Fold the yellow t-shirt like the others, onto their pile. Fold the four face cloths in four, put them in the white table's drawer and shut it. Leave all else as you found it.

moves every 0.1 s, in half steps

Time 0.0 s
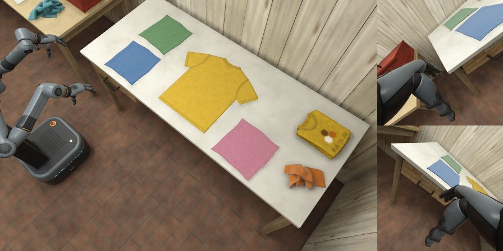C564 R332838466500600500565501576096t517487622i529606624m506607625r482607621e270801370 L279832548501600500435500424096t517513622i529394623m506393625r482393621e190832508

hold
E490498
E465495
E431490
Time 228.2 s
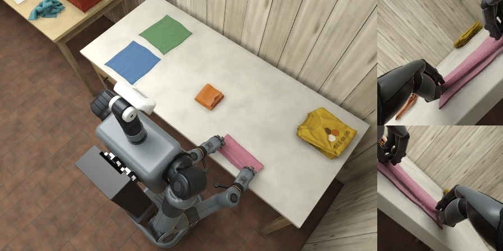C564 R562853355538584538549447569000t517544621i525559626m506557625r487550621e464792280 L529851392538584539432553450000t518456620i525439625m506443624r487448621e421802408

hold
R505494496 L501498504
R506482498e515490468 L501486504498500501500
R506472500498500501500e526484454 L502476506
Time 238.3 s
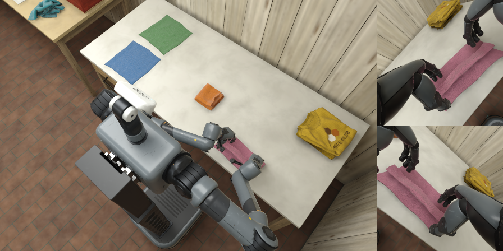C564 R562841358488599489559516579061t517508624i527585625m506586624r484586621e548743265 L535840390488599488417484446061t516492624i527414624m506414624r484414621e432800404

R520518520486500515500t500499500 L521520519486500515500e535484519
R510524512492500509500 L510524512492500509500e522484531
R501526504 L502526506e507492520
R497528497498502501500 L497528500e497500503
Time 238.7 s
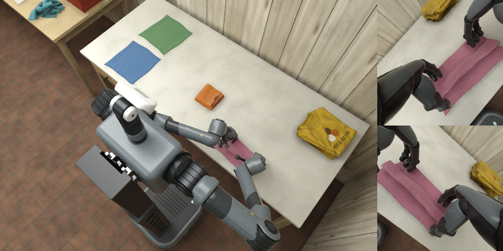C564 R564847360482597484557524578062t517507624i527586625m506586624r484586621e552748270 L537846392482597483419476447062t516492624i527414624m506414624r484414621e437798408

R496526495 L495528497e495502497
R497518497500500500500 L497518497
hold
hold
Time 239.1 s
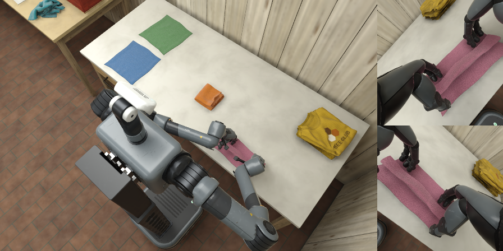C564 R564850359482597483558524578062t517507624i527586625m506586624r484586621e551751270 L537849391482597484418476447062t516492624i527414624m506414624r484414621e437798408

hold
R495500497 L493500495
R489502491 L488502492
R487502488 L484502488
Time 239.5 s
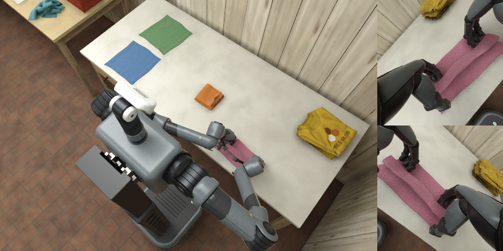C564 R562850358482597483558524578062t517507624i527586625m506586624r484586621e550751270 L535849390482597484418476447062t516492624i527414624m506414624r484414621e436798407

R483500486500500497500 L481502485
R481494485 L481496485
R481490485 L481490485
R483488483 L481486482
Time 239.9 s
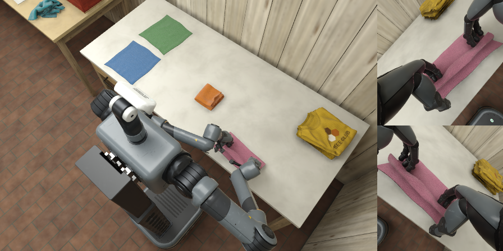C564 R559849355483597484558523578062t517507624i527586625m506586624r484586621e549749267 L531848387483597484418476447062t516492624i527414624m506414624r484414621e432800406

R483488483 L481488482
R483490483 L483490483
R481492485 L484492485
R485494486 L485494486
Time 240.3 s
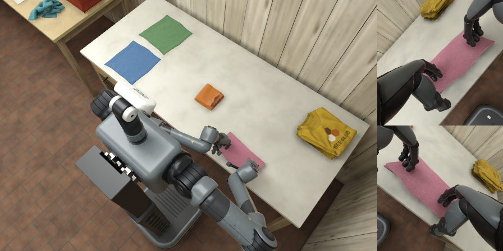C564 R555847351483597484558523578062t517507624i527586625m506586624r484586621e548745264 L528846383483597484418476447062t516492624i527414624m506414624r484414621e430801405

R488496489 L488496489
R493498492
L499500498
hold
hold
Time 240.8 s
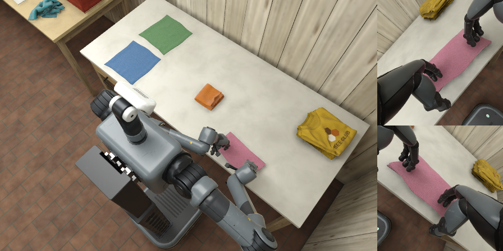C564 R554846350483597484558523578062t517507624i527586625m506586624r484586621e547743264 L527845382482597484418476447062t516492624i527414624m506414624r484414621e428801405

R503496503503494500500t500502500i500498500m500499500r500499500 L498492504500500497500t500498500i500502500m500502500r500502500
R505490503504488499500t500508500i500496500m500498500r500497500 L495486510502500496500t500496500i500504500r500503500
R507484505506484498500t500502500i500499500m500499500 L493482514505500496500t501496500i500503500m500501500r500504500
R508484506507482496500t500510500i500494500m500496500r500496500 L492482518505500496500t501487499i499507500m500503500r500505500
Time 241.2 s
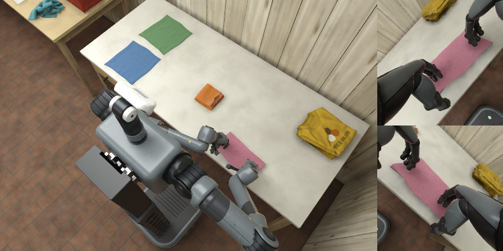C564 R555845350484598485554521582057t517511624i527583625m506585624r484584621e548740264 L526843383484598484418478447057t516490624i527417624m506415624r484416621e427801406

R510484505509478498500t500501500i500498500m500498500r500498500 L493480519506500495500t500496500i500505500m500505500
R510484505509478498500t500504500i500497500r500495500 L493480525506500495500t500496500i500505500r500505500
R511484506510476496500t501515497i499491499m500495499 L492480528506500492500t500499500i500504500m500505500r500505500e483496523
R512488508510474496500t500502500i500496500m500495500r500496500 L489482530506500492500t500497500i500504500m500505500r500505500
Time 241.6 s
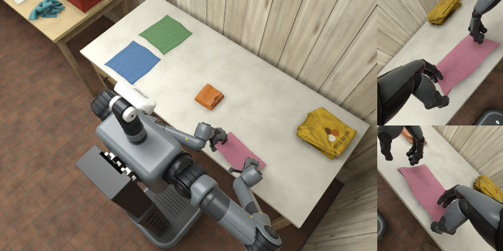C564 R557841352489599490538514591046t517518623i526579625m506582624r485579621e549735264 L524839389489599489417485446045t517483623i526423624m506420624r485422621e423801409

R514492507509472495500m500495500 L489486536506500495500t500497500i500504500r500504500
R514496507509472498500 L489488542506500495500t500497500m500504500r500503500
R517500507509470498500i500501500 L490490546505500496500t500495500i500503500m500501500
R519500510509468498500 L488490550505498496500t501487498i499507499m500503500
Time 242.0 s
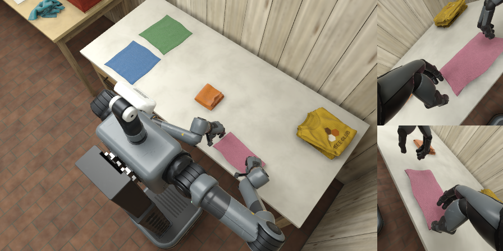C564 R560840354493600494518507598043t517517624i526576625m506577624r485577621e551731267 L522836398493600493417491445037t517480623i526427624m506425624r485426621e419800414

R516500510506470498500 L488492553t500501500i500499500m500499500r500501500
R516500510504474499500 L488494550503498497500t500495499i500503500m500503500
R515500508504476499500 L490494546t499506501i500497501
R517500507505480496500e519478531 L491496542503500497500
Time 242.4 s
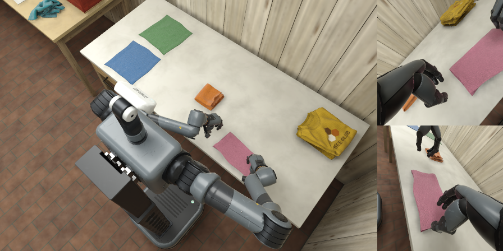C564 R564841355495600497499503600044t517517624i526576624m506577624r485577621e557726275 L520835407495600495417494444030t517475623i526429624m506426624r485427621e414799418

R514502504503482497500e514484525 L492496539
R510504499500484497500e512486526 L492496533502498499500
R507500502502482499500e514488528 L492496536502498499500
R510500505504474499500 L488498553503500497500
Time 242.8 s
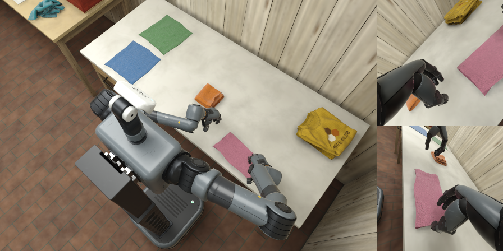C564 R567841356497600499485501599044t517517624i526576624m506577624r485577621e560723280 L518834417497600497418496444034t517479624i526428625m506428624r485427621e411797421

R509498511507466499500 L485496571505498496500t500499500i500501500r500501500e472484529
R508500509507466499500 L485496577503498495500
R508502506507468499500 L483498578502498496500
R505504506506472500500 L482500577502498499500
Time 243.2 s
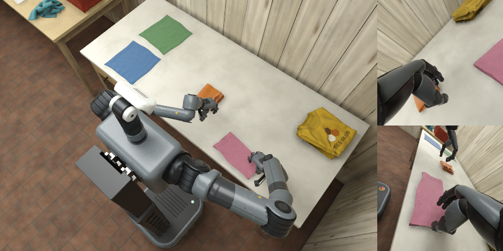C564 R569841358497600504461495592044t517517624i526576624m506577624r485577621e561728281 L515833433500600499418499443033t517478624i526429625m506428624r485428621e405793426

R505506506503478500500 L482500574502496499500
R504508505501482502500 L482500577
R503510503501482502500 L481500575500496500500m500499501
R503510503501484502500 L482498571500496500500m500501501
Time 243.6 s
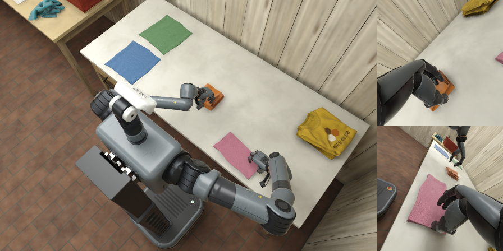C564 R570843359496600506448493585044t517517624i526576624m506577624r485577621e562732283 L511833449500600499419500441033t517478624i526429625m506428624r485428621e401790431

R501510502501484502500 L484500570500496500500m500501500
R501512502503486500500 L484500567500496500500
R501512502503486500500 L484498564500496500500i500501500r500501500
R501510502501488502500 L485498558e493480519
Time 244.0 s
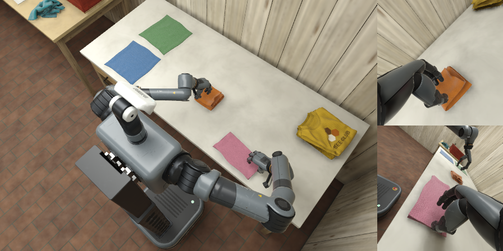C564 R570845359494600507440491579044t517517624i526576624m506577624r485577621e563736285 L508833462500600499421499439032t517478624i526429625m506429624r485428621e399786434

R500510503501488502500 L485500556e493482519
R498510501501490502500 L487500549500498500500e496486514
R498508501500490500500 L489500542e498490510
L493498525503498500500e500494506
